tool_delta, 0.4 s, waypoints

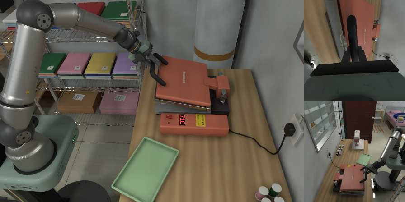R -31 654 889, 64 77 -4, 77 -64 -8, 22. Camera 1644, -5 71 70, 100 7 0

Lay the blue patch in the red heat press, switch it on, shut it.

R499451531502497500497
